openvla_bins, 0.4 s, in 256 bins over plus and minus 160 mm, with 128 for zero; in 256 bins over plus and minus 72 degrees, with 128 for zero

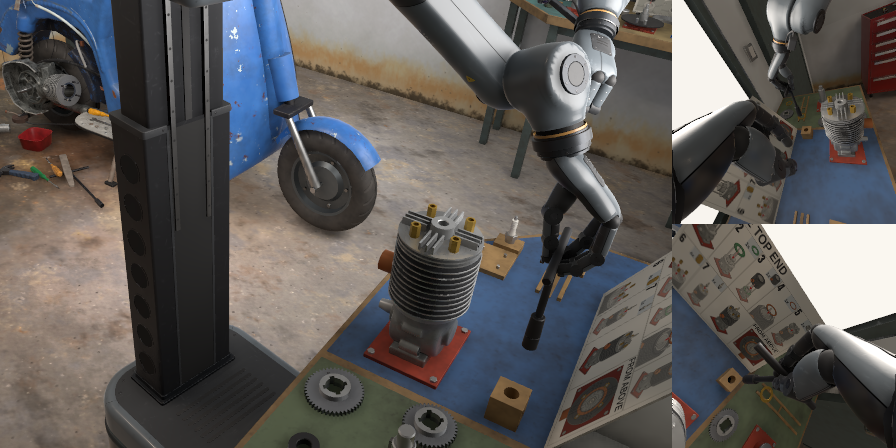R 272 39 837, -32 84 43, 89 42 -15, 0, tips 18 38 123, 24 52 124, 6 54 124, -13 55 119. L 347 -170 1061, -35 85 40, -5 -44 90, 8, tips 17 -30 123, 25 -63 125, 6 -44 75, -13 -40 66. Base. Camera 755, 9 -83 -55

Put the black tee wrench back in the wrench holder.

122 174 157 127 138 135 0 128 128 128 128 128 128 128 128 128 128 128 128 128 128 128 128 128 128 21 128 128 128 128 128 128 128 128 128 128 128 128 128 128 128
